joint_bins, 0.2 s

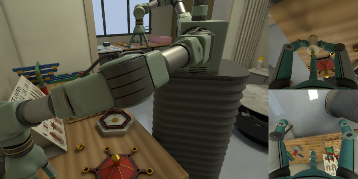R joints -13 131 9 118 -78 80 96, 369 -381 346, 0 0 -100, 0 100 0, 142, tips 0 -82 147, 71 41 147, -71 41 147. L joints 88 66 -110 62 -105 84 -66, 478 596 100, 0 0 -100, 80 -59 0, 29, tips 0 22 145, 20 -12 146, -19 -11 145. Torso joints 377. Base. Camera 140 809 532, 21 -89 -41, -98 -22 -2

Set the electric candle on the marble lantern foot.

128 128 128 128 128 128 128 255 128 128 128 128 128 128 128 128 128 137 135 129 167 113 136 174 24 128 128 128 128 128 128 127 127 129 128 128 128 128
